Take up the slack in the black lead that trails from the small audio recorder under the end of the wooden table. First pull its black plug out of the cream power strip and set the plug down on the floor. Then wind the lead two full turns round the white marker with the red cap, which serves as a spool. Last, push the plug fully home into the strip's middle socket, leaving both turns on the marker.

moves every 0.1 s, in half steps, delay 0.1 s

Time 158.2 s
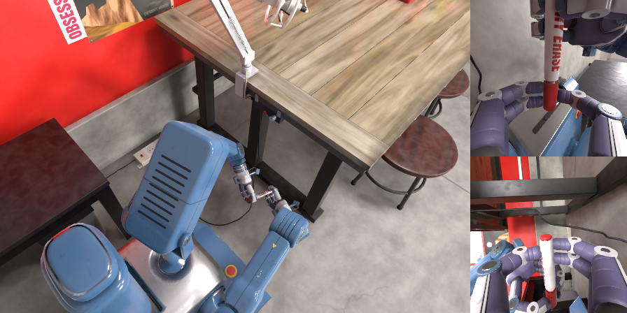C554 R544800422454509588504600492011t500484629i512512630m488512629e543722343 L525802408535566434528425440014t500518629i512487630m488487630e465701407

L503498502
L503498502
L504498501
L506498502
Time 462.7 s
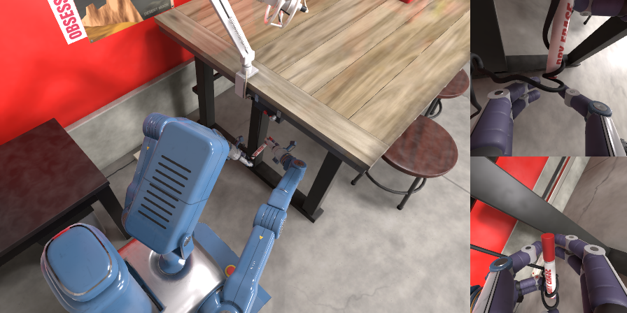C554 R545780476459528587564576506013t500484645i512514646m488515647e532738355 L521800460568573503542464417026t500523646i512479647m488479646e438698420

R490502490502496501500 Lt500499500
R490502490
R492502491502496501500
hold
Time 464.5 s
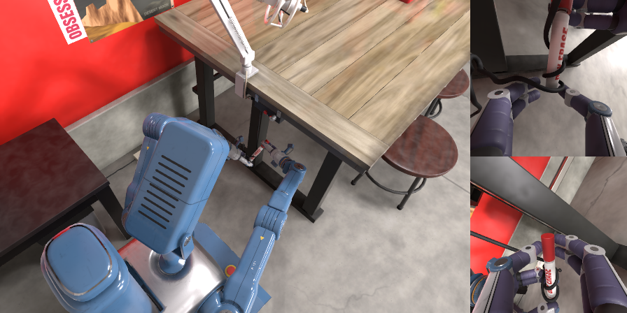C554 R541783473452524584561578512013t500484645i512514646m488514646e533741356 L521800460568573503542464417027t500523646i512479647m488479646e438698420

R485508486503496502500 Lt500499500
R487504487503496502500
R490504487
R490502487502498501500
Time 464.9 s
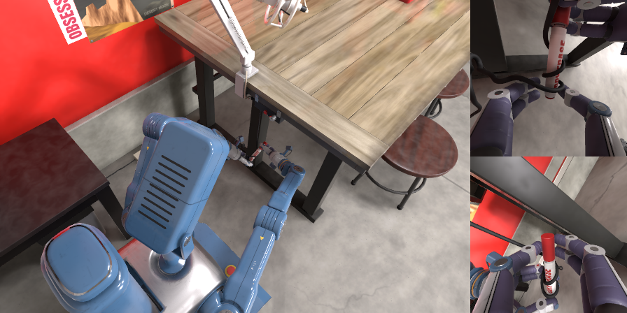C554 R539785472450522583560579515013t500484645i512514646m488514646e532741356 L521800460568573503542464417026t500522646i512479647m488479646e438698420

Lt500500499
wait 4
Lt500500501
hold
R496498495
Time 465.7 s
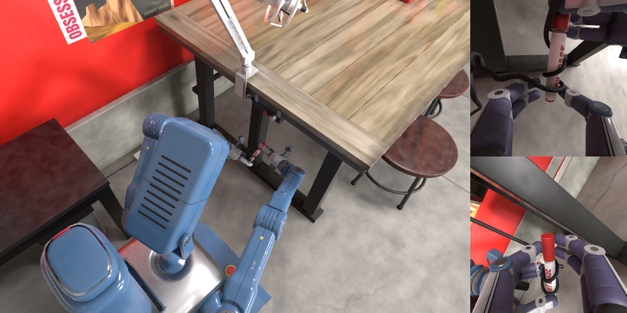C554 R539785471449521583559579516013t500484645i512514646m488515646e532740356 L521800460568573503542464417026t500522645i512479647m488479646e438698420

hold
hold
hold
R493498492502498501500t500516493i500490497m500487495
R492500491t500523489i500484494m500481492
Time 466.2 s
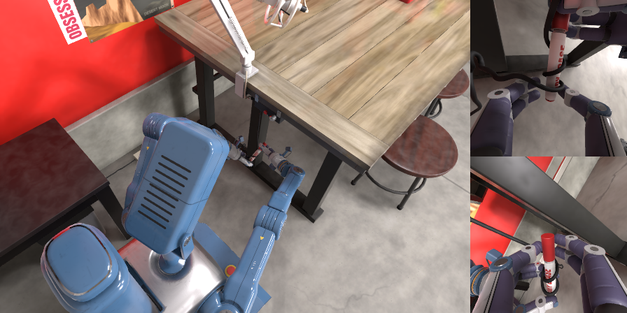C554 R538785471448521583559579517013t500484645i512514646m488514646e533741356 L521800460568573503542464417026t500522646i512479647m488479646e438698420

R490504490502498501500t500523488i500483494m500481491
R489504489502498501500i500483493m500480491
R487506487503496502500t500519490i500485494m500480491
R487504487503496502500t500509497i500490496m500489496
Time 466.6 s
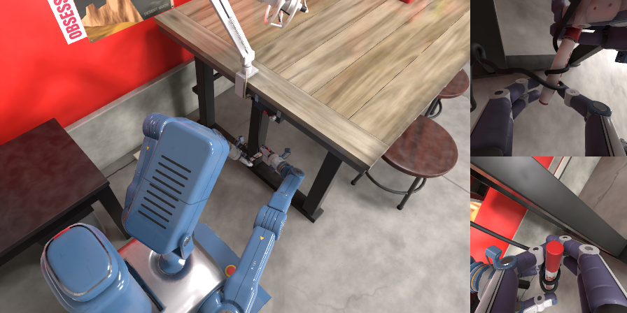C554 R537787470447519582558579519000t500499638i512504642m488504642e533742356 L521800460568573503542464417026t500522646i512479647m488479646e438698420

R490504487t500507498i500492497m500491497
R490504487502498501500t500486507i500503504m500509504
Ri500502504
Ri500501503
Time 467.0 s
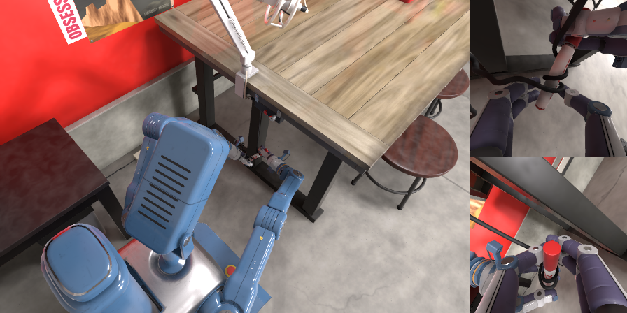C554 R536788469445518582557580520000t500491643i512505646m488507645e532741356 L521800460568573503542464417026t500522646i512479647m488479646e438698420

Ri500497501
Ri500495500
Rt500501500i500498499m500500501 Lt500499499
Rt500511496i500493496m500492497
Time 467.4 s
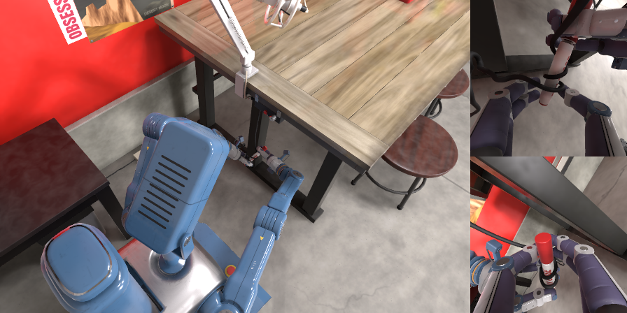C554 R536788469445518582557580520004t500486645i512502647m488512646e532742356 L521800460568573503542464417026t500522646i512479647m488479646e438698420

Rt500519491i500487492m500485494
Rt500523488i500484491m500482491
Ri500485492m500484493
Ri500485492
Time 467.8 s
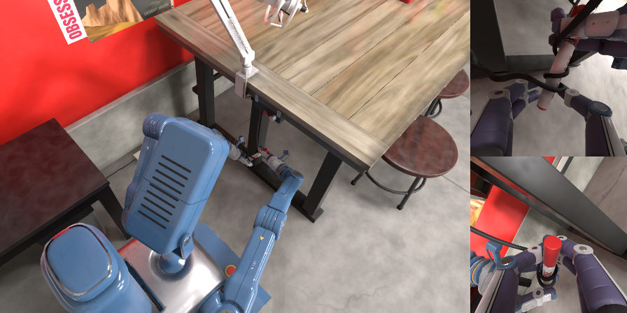C554 R536788469445518582557580520000t500496641i512499644m488504643e532742356 L521800460568573503542464417025t500522645i512479647m488479646e438698420

Rt500514492 Lt500500501
Ri500485492 L500496500
Rt500515492m500488494 L503494502
Ri500485492 L505494504
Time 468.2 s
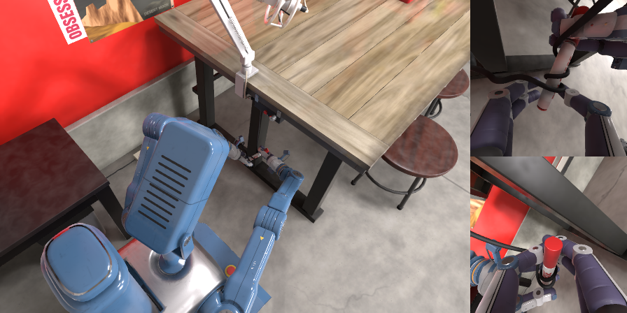C554 R536788469445518582557580520000t500496641i512499644m488503643e532742356 L522800460568573503542464417026t500522646i512479647m488479646e438698420

L505494504
Rt500515491i500484492m500488494 L505492504
L503492502
L503494502
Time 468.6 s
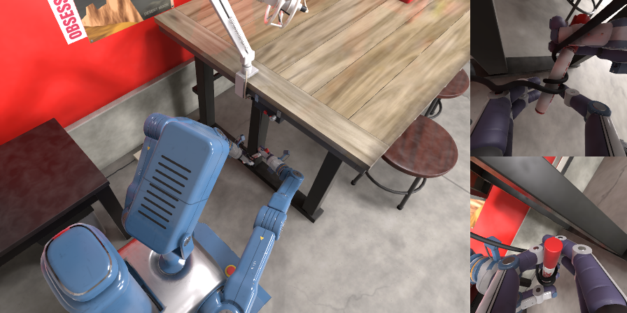C554 R536788469445518582557580520000t500497642i512498645m488503644e532742356 L523799461568573503542464416026t500522646i512479647m488479646e439698420

Ri500484491m500487494
Lt500500499
Rt500516491
hold
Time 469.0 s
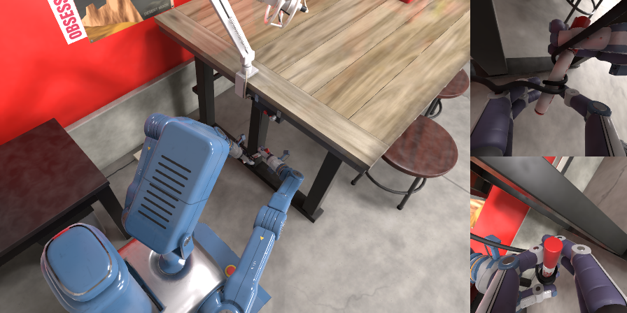C554 R536788469445518582557580520000t500497642i512498645m488502644e532742356 L523799461568573503542464416026t500522646i512479647m488479646e439698419

Lt500499500
Rt500510494i500488494m500492496
Rt500505498i500493497m500496499
Rt500504499m500497499
Ri500493497
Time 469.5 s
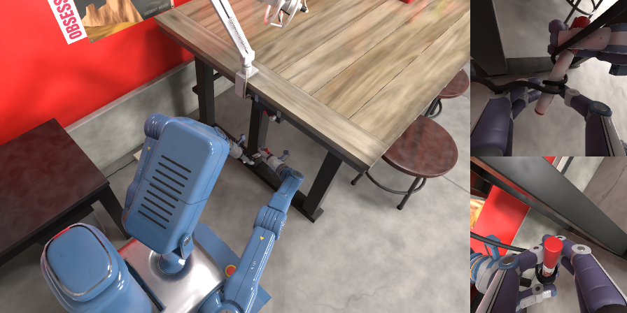C554 R536788469445518582557580520000t500496642i512499645m488503644e532742356 L523799461568573503542464417026t500522645i512479647m488479646e439698419

Rt500506497i500492496m500495497
Rt500507496i500491496m500494497
Rt500508496 L498498499
Rm500493497 L497500498
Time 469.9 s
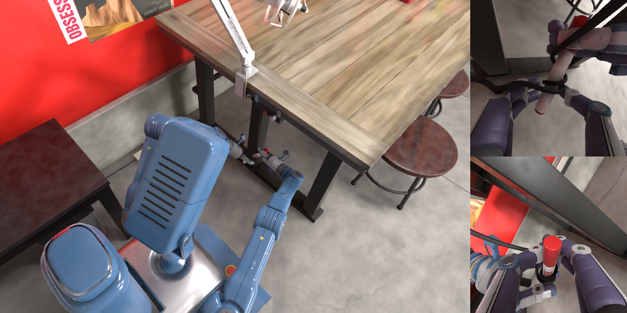C554 R536788469445518582557580520000t500496643i512499646m488504645e532742356 L523799461568573503542464417026t500522645i512479647m488479646e439698420

Rt500508496i500490495 L495500496
Rt500509496 L494502495t500499500
Rm500492497 L494504495
Rt500510495i500489494m500492496 L492504494
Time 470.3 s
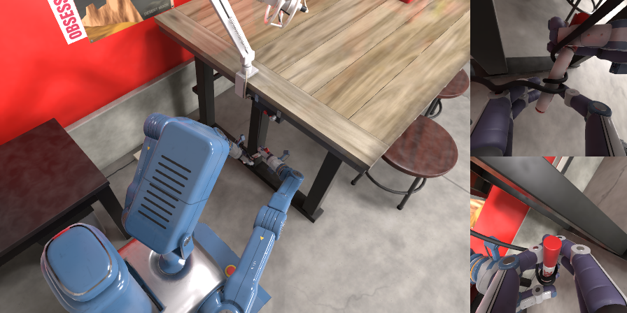C554 R536788469445518582557580520000t500496643i512499646m488503645e532742356 L522799461568573503542464417026t500522645i512479647m488479646e439698420

Rm500491496 L494504495
Rt500512493i500488493m500490495 L495502496
hold
Rt500513493i500487493m500490495
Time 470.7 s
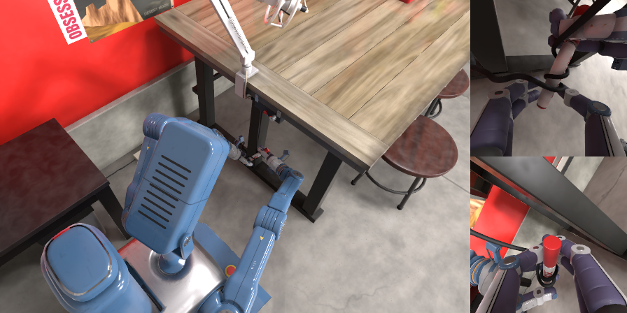C554 R536788469445518582557580520000t500496643i512498646m488503645e532742356 L521800460568573503542464417025t500522645i512479647m488479646e438698420

hold
Rt500513493m500489495
Ri500487493
Rt500514492i500486492m500489494
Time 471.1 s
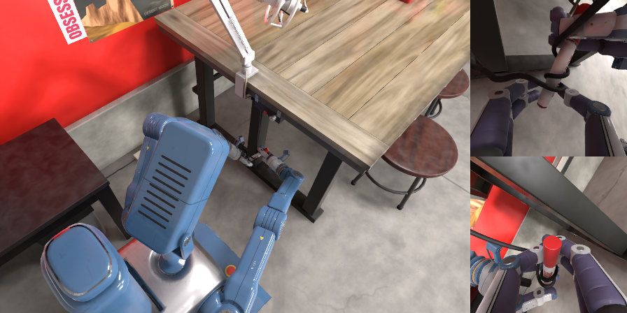C554 R536788469445518582557580520000t500497643i512498646m488502645e532742356 L521800460568573503542464417025t500522645i512479647m488479646e438698420

Rm500489494
Rt500515492m500488494 Lt500501500
Ri500485492
Rt500511494i500490494m500492496
R498496493t500497499i500505499m500504499
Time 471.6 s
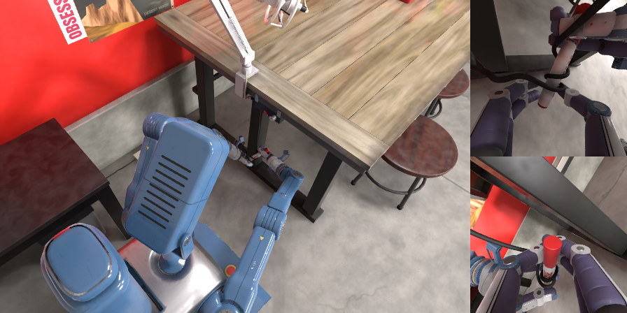C554 R536788469445518582557580520000t500497643i512498645m488502645e532741356 L521800460568573503542464417026t500522646i512479647m488479646e438698420

Rt500483502i500520501m500517502
R499494492t500479503i500522501m500520502
R499496492i500521502m500521502 Lt500499500
R501496493t500488502m500511501
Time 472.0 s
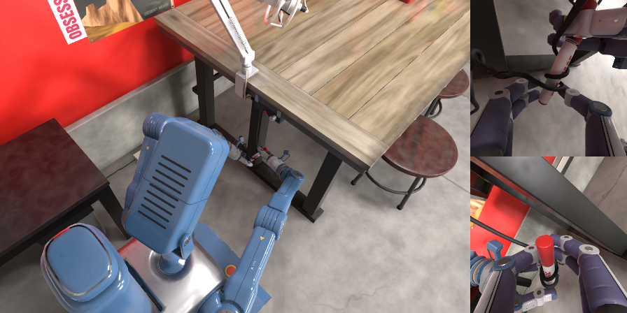C554 R536788469445518582557580520010t500485644i512512646m488514646e533741356 L521800460568573503542464417027t500523646i512479647m488479647e438698420

R499496492t500492501m500504500
R499494492t500494500
Rm500499500
Rt500501500
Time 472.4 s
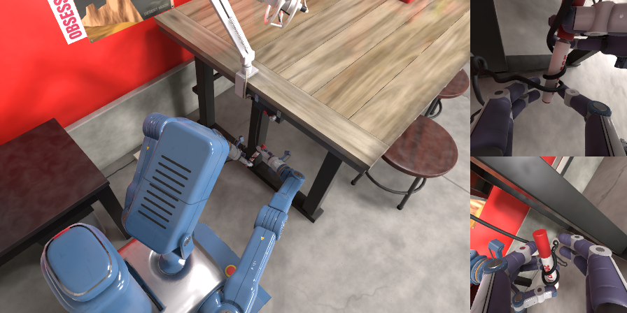C554 R537788468445518582556580520034t500472646i512523647m488525647e533740355 L521800460568573503542464417026t500522646i512479647m488479647e438698420

Rt500503500
hold
Rt500502500
hold
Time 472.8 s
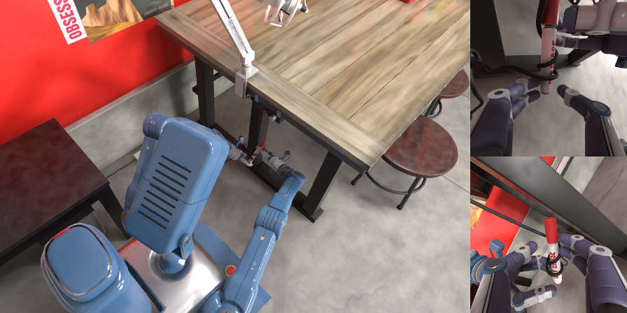C554 R537787468445518582556580520032t500474646i512524647m488524647e533740355 L521800460568573503542464417026t500522646i512479647m488479647e438698420

hold
hold
R505496484 L481494488t500509500i500491500m500491500
R513494470 L462488481t500511500i500489500m500489500
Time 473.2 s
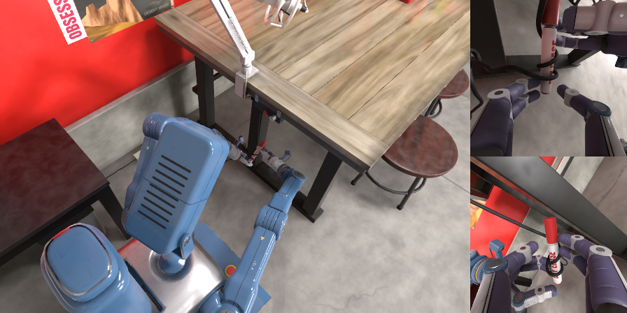C554 R537788468445518582556580520031t500475646i512524647m488524647e533740355 L521800460568573503542464417026t500522646i512479647m488479647e438698420

R520492458500502503500 L443486476
R524498450500504510500 L432492477m500495500
R522504446501506516500 L425504492500506500500
R519508446498506519500 L422520513503514500500
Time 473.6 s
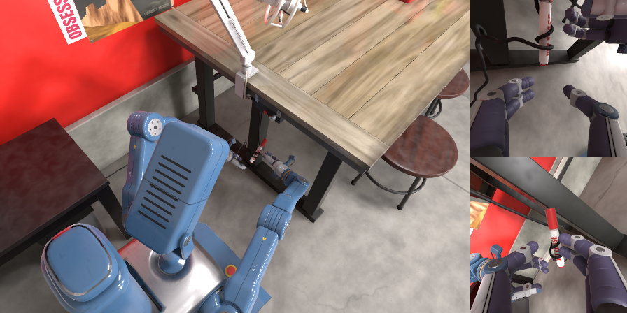C554 R542787460446516583554582519031t500475646i512524647m488524647e535734353 L511798455568573503542464416046t500532646i512469647m488469647e422697422

R515510451498506519500 L425538535504522501500
R513508460499506517500 L432550549508526503500
R512506469500504513500 L431558553511526506500
R506502479499502507500 L431554550513526510500
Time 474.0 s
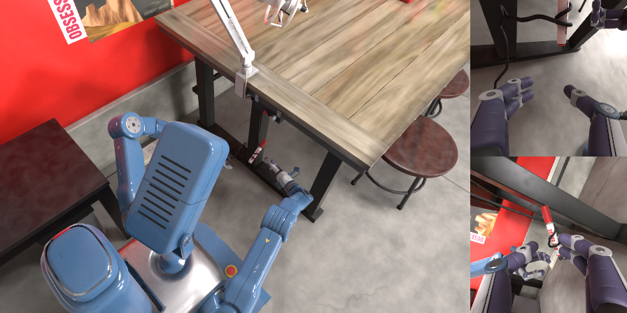C554 R546789451449509586544588516031t500475646i512524647m488524647e538730350 L496806461569572495529467410047t500533646i512468647m488469647e403710430

R501500488499500504500 L429550549513526513500
L429546549515526514500
R498498499500500500500 L426544549516528515500
L426540546515528517500
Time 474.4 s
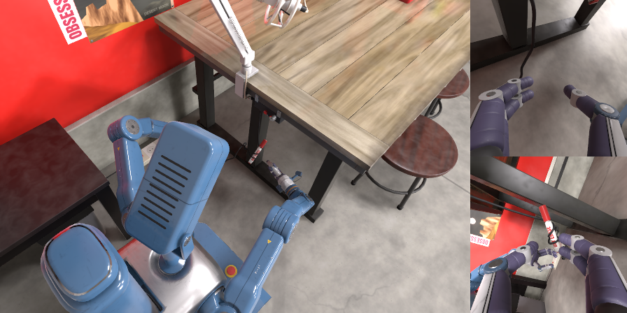C554 R547790448449508586540590515031t500475646i512524647m488524647e539730349 L482818472562578490513477403047t500533646i512468647m488469647e399720434

L424540545517526518500
L424538545517526518500
L423536544515524519500
L422536546514524521500
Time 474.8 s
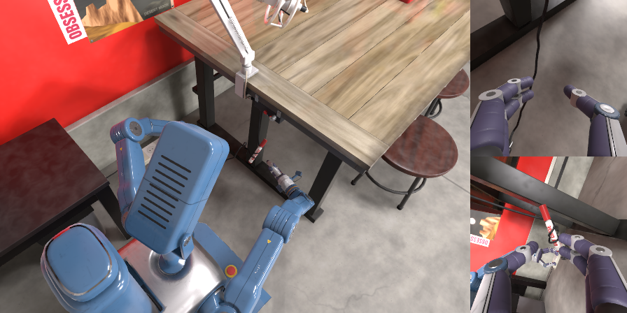C554 R547790448450508586540590515031t500475646i512524647m488524647e539729349 L466827482550586488495488401047t500533646i512468647m488469647e400725437

L423536544515522519500
L426536544517522521500
L423536544517522521500
L424536542517520521500
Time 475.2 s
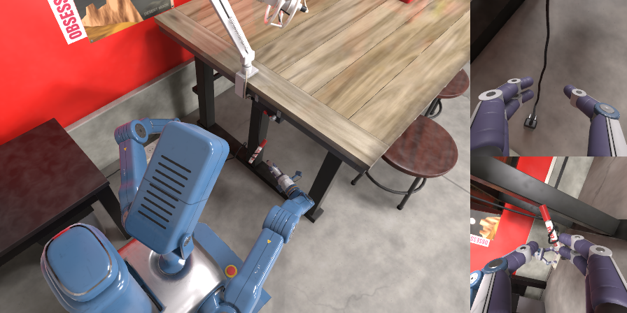C554 R547790448450508586540590515031t500475646i512524647m488524647e539729349 L450836492536593490479497402047t500533646i512468647m488469647e402730439

L427534539517518521500
L431532537517516521500
L439528533515514519500
L450522525512512517500
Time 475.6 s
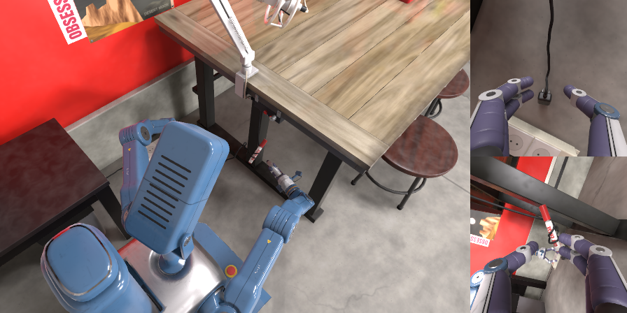C554 R547790448450508586540590515031t500475646i512524647m488524647e539729349 L434844501521598496465504406047t500533646i512468647m488469647e404736441

L464512517509508512500
L473508512507506508500
hold
L494498498
